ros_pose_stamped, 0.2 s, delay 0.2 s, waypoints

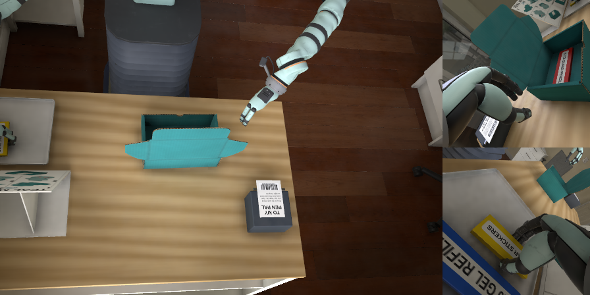R 508 -442 16, 0 0 -100, -6 100 0, 38, tips 13 15 104, 18 65 105, 3 66 105. L 482 270 153, 19 -18 -97, -72 65 -26, 25, tips 12 -20 105, 18 -58 105, 3 -58 105. Base. Camera 1066 -64 1221, -40 21 -89, 7 98 19
right_pose: {position: {x: 0.5081, y: -0.4425, z: 0.0161}, orientation: {x: -0.032, y: 0.999, z: -0.001, w: 0.001}}
right_gripper: {position: 0.0379}
right_thumb: {thumb_x: 0.0130, thumb_y: 0.0150, thumb_z: 0.1044}
right_index: {index_x: 0.0176, index_y: 0.0652, index_z: 0.1052}
right_middle: {middle_x: 0.0031, middle_y: 0.0658, middle_z: 0.1049}
left_pose: {position: {x: 0.4815, y: 0.2698, z: 0.1529}, orientation: {x: -0.402, y: 0.906, z: -0.120, w: 0.050}}
left_gripper: {position: 0.0252}
left_thumb: {thumb_x: 0.0124, thumb_y: -0.0203, thumb_z: 0.1047}
left_index: {index_x: 0.0175, index_y: -0.0579, index_z: 0.1050}
left_middle: {middle_x: 0.0033, middle_y: -0.0583, middle_z: 0.1052}
base: {forward: 0.0000, left: 0.0000, turn_left: 0.000}

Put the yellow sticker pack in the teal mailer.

right_pose: {position: {x: 0.5089, y: -0.4307, z: 0.0480}, orientation: {x: -0.032, y: 0.999, z: -0.002, w: 0.001}}
right_gripper: {position: 0.0229}
right_thumb: {thumb_x: 0.0139, thumb_y: 0.0326, thumb_z: 0.1004}
right_index: {index_x: 0.0176, index_y: 0.0511, index_z: 0.1022}
right_middle: {middle_x: 0.0031, middle_y: 0.0567, middle_z: 0.1029}
left_pose: {position: {x: 0.4816, y: 0.2695, z: 0.1530}, orientation: {x: -0.402, y: 0.906, z: -0.121, w: 0.050}}
left_gripper: {position: 0.0259}
left_thumb: {thumb_x: 0.0119, thumb_y: -0.0198, thumb_z: 0.1049}
left_index: {index_x: 0.0175, index_y: -0.0575, index_z: 0.1052}
left_middle: {middle_x: 0.0033, middle_y: -0.0583, middle_z: 0.1054}
base: {forward: 0.0000, left: -0.0001, turn_left: 0.000}
